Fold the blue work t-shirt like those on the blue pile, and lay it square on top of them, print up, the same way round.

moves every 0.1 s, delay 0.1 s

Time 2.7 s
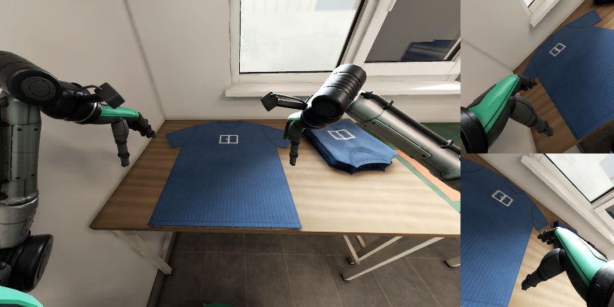C541 R541572337501600499517501598096t515488623i521606624m504606625r487607622l472604602e600555265 L437561331500600500482501402096t515512623i521394624m504394625r487393622l472396602e397580271 E509532

hold
R502500500 L501500500500502500500
R505501500500499500500 L504501500500504500500r500501500e496497498
R508501500500498499500 L507502499500506500500e493496496
R510501500500498499500 L508502499500508500500m500501500e492495496
R512502500500498499500t500501500i500499500m500499500r500499500 L509503499500509500500t500499500i500501500l500501500e492495495
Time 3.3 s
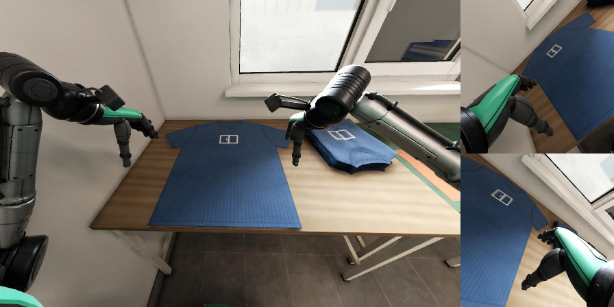C541 R543572337501600499516501599096t515488623i521606624m504606625r487607622l472604602e601555264 L439561331500600500476500403096t515512623i521394624m504394625r487394622l472396602e395579271 E509532

R513502500500498499500 L510503499500510500500t500499500e489492494
R514502501501497499500t500504501i500498501l500499500 L511504498500511500500t500496501i500502501m500502500e487490493
R515502501501497499500t500502501i500498501m500497500r500497500l500498501 L511504498500512499500t500498501i500502501m500503500r500503500l500501501e487489493
R516503501500497499500t500500501i500499500m500499500r500499500l500499501 L512504498500512499500t500500501i500501500m500501500r500501500l500500501e488489494
R494499499500501500500l500499501 L500500500500500500500
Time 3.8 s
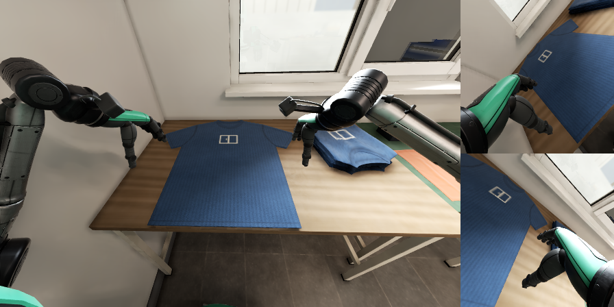C541 R550573337503600500511500599096t515491624i521603625m504604625r488604622l472603603e605555259 L442563331499600500464500407096t515509624i521396625m504397625r488396622l472396603e391576269 E509532

Ri500501500l501500500 Li500499500
Rl501500500 L500500500
Rl500501500
hold
R500499500 B501499502
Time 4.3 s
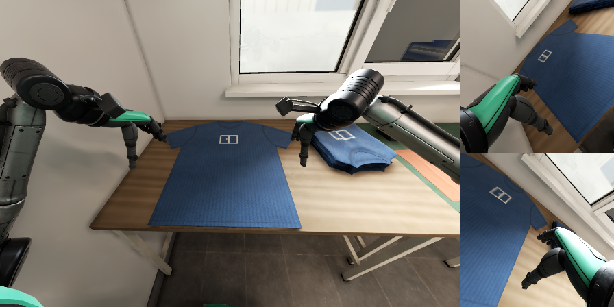C541 R548573337503600500513500599096t515490623i521604625m504604625r487604622l473602603e604555260 L443563331499600500464500407096t515510624i521396625m504396625r487395622l472398604e391576269 E509532

B504494511
B510487525
B516481539
B521475551
B525470560
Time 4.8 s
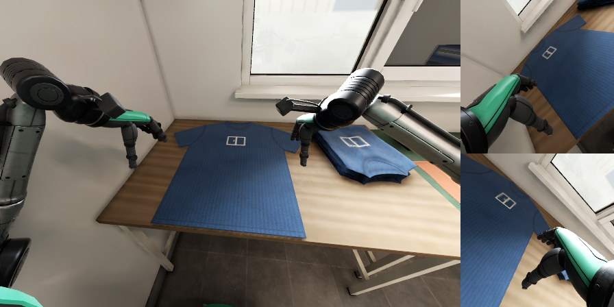C541 R548573337503600500513500599096t515490623i521604625m504604625r487604622l472601604e605555261 L443563331500600500464500407096t515510624i521396625m504396625r487395622l472398604e391576269 E509532

B528468566
B529467569
B528467568
B527469564
B524473556
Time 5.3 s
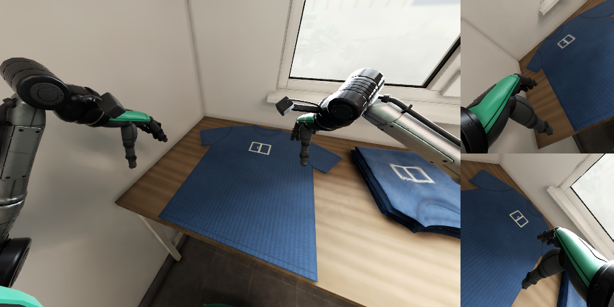C541 R548573337503600500513500599096t515490623i521604625m504604625r487604622l472602604e603555256 L443563331499600500464500407096t515510624i521396625m504396625r487395622l472398604e390576270 E509532

B518477546
B513483533
B508491519
L498499498
hold
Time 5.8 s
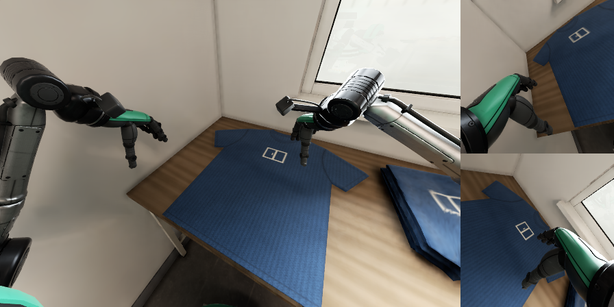C541 R548573337502600500513500599096t515490623i521604625m504604625r487604622l472602604e604555260 L443563331499600500463500407096t515510624i521396625m504396625r487395622l472398604e390576269 E509532

hold
hold
hold
hold
hold
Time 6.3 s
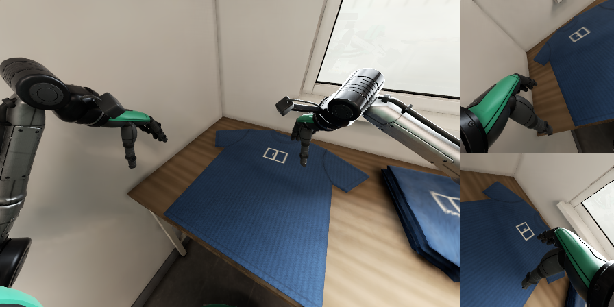C541 R548573337503600500513500599096t515490623i521604625m504604625r487604622l472602604e604555260 L443563331499600500464500407096t515510624i521396625m504396625r487395622l472398604e391576269 E509532

hold
R503500500t500501501i500499501m500499500r500499500l500501500 L502500500500502500500t500499500i500501500m500501500r500501500l499500500e498498499
R506501500500499500500m500498500 L505501501500505500500i500502501r500502500e495495499
R509501500500498499500 L508502501500507500500e494493498
R510502500500498499500r500499500 L508502501500508500500t500499500m500501500l500499499e495494499
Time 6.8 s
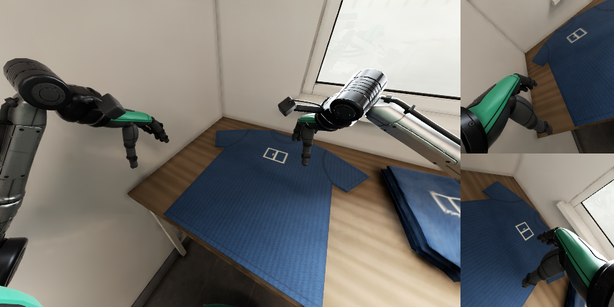C541 R549573337503600500512500599096t515491624i521602625m504603625r488604622l472602603e605555260 L444563331499600500459500409096t515509624i521397625m504397625r488397622l472400604e390575269 E509532

R511501501500498499500i500501500 L509502500500508500500e498497500
R512503500500498499500t500501500i500501500l500499501 L510504500500509500500t500499501m500501500
R513502500501498499500 L512504500500510499500
R515502501501497499500i500499500m500499500r500499500l499500500 L512504500500512499500i500501500m500501500r500501500l499497499
R515502501500497499500l500499500 L512504499500512500500
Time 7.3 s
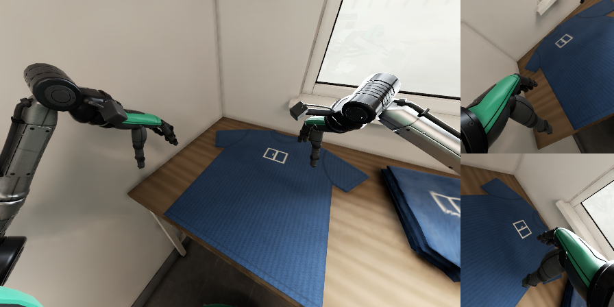C541 R555575337505600501508499600095t515492624i521601626m504603625r488603622l472601604e608555256 L449565331499600500446500416096t515508624i521398625m504398625r488397622l473402605e390574269 E509532

R516503501500497499500m500499500 L513504499500513500500t500499500r500501500l499498499
R517503500500497499500m500499500 L515504498500513500500m500501500
R518503501500496499500t500501500m500499500r500499500 L515505498500514499500r500501500
R519503501500496499500i500505498 L515506497500515500500i500501500m500501500
R519503501500496499500m500499500r500499500l499503499 L515506497500515500500t500499500r500501500
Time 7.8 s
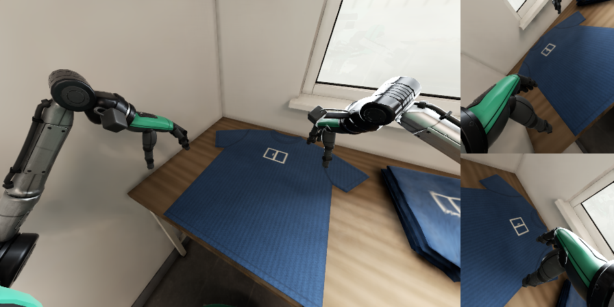C541 R564576338506600501502499600092t515493624i521597627m504601625r488602622l473597606e612555250 L456568330500600500428500431093t515507624i521399625m504399625r488399622l472399604e392575272 E509532

R520503500501497499500t500501500i500503498r500499500 L517505496500516500500m500501500r500501500l500501500
R521503501501497499500i500504499m500499500r500499500l499502499 L517506496500516499500r500501500l500499500
R521504501500496499500t500503501i500506498 L517507495500517499500t500499500i500501500m500502500r500501500l500501501
R522504501500496498500t500508501i500503499m500498500r500499500 L517507494500517500500i500501500m500501500r500501500l500498499
R521504501500496498500t500501500i500500499m500499500 L517507493500517500500t500494501i500502500m500502500r500501500l500502501
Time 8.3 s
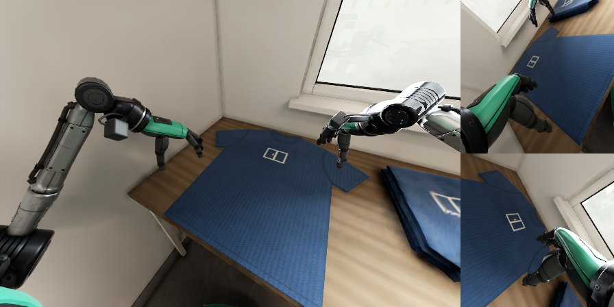C541 R574578338508600501495499600090t515495624i521600626m504600625r488600622l472600605e615554244 L464571328500600501411500454090t515506624i521401626m504400625r488400621l472399604e396577274 E509532

R522504501501496499500m500498500r500498500 L518507493500517500500t500499500i500499500m500501500r500502500
R522504501501496499500m500499500r500499500 L518507492500518499500t500495501i500502500m500502500l500501500
R524504501500496498500t500499500r500499500 L518508491499518500500t500502500i500499500m500501500
R523504501500495498500 L518508491499518500500t500497500i500503500m500501500
R523504501500495499500t500501500m500499500r500499500l500502499 L518508490500518500500t500501499i500501500m500501500r500501500l499498499
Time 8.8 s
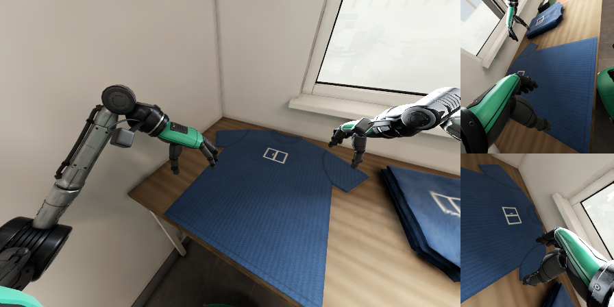C541 R586580338511599502488499599086t515496624i520595627m504598625r488599622l472600605e618552238 L473575324499600500401499484086t515503625i521402626m504402625r488402621l473405607e401578278 E509532

R523504501500496499500t500505501i501507498l500503498 L518508489500518499500t500498500
R523504501501496499500t500501500m500498500r500498500l500501499 L518508488500519499500t499501500m500501500r500501500l499498499
R523504501501496498500i501504498m500499500 L518508488500518500500e509500508
R523504501500496498500t500499499m500499500l500497502 L518509487500518500500i500501500m500501500r500501500e505496509
R522504501500496498500i500502499m500499500l500496503e503495494 L517509486500518500500t500497500m500501500e506497508
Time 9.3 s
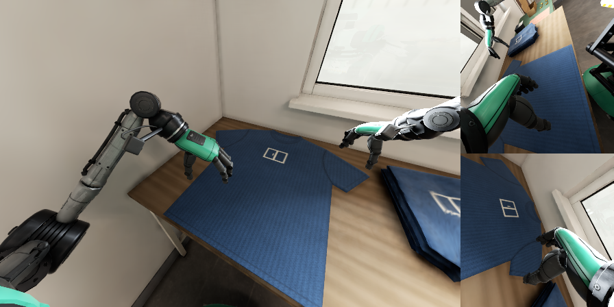C541 R597583339513599504480498598085t515497625i521597627m504597625r488597622l472601604e620551234 L482579318500600501401499516084t515502625i521404626m504403625r488403621l473406607e407579282 E509532

R522504501500496499500t500501500r500499500 L517509485500518500500t500500499m500501500r500502500
R522503501501496499500i500504498m500499500l500499501 L517508484499517500500t500498500i500501500m500501500r500501500
R522504500501496499500t500503501i500508498r500499500l500498501 L516509484499517500500t500493500i500504500m500504500r500501500l499498499e509500506
R522504501501496498500t500508501i500505499m500498500 L515508484500517499500t500501500i500501500m500501500e507498506
R521504501500496498500t500501500i500506498r500499500 L515508483500516499500t500501500m500501500r500501500e506497506
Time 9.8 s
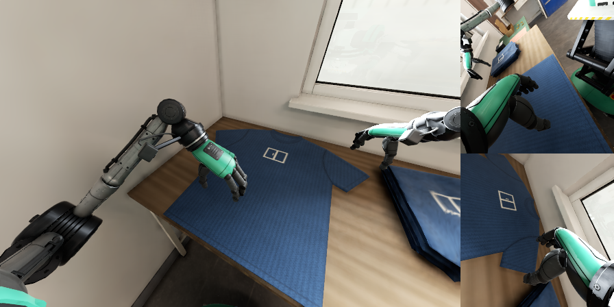C541 R608585339514599506473498596083t515499625i521598627m504596625r488596621l472597606e620549231 L490583310499600500411499545076t515497625i521407626m504406625r488404621l473407608e411579285 E509532

R520504501500496499500i500499499m500499500 L514509482500516500500e508499506
R519503500500496499500i500497499m500499500r500499500 L514509482500516500500r500501500e508497506
R519503500500496499500i500495500r500499500 L513508482500515500500e509499505
R518503501500497498500i500495500r500499500l500499500 L513507483499514499500i500501500m500501500r500501500l499497499e511500505
R517504501500497499500t500504500i500498500m500499500 L512508483499514500500t500497500e509499506
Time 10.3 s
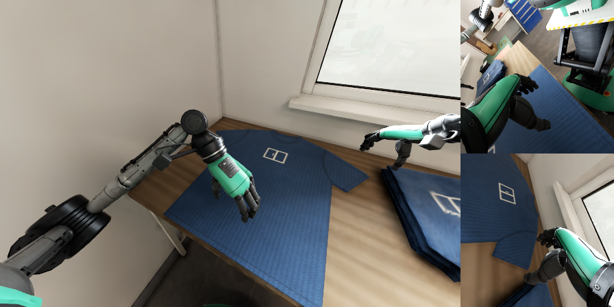C541 R618587339516598507466499594081t515500625i521597625m504594625r488595621l472596607e621549231 L497588301500600501426499568079t515500625i521406626m504406625r488405621l473407608e415578288 E509532

R517503501501497499500t500501500i500498500r500499500 L512508484500513500500t500499500l500498499e507495507
R516502501501497499500t500502500i500499500m500499500 L511507484500512500500t500498500m500501500e507496506
R515503500500497498500t500499500i500499500r500499500 L510507484500512499500t500494500i500503500m500503500r500501500
R513502500i500499500 L509506485500511500500t500499500i500499500m500501500
R512502500500498499500t499500500l500503499 L509506486500510500500t500501500i500500499l500501501
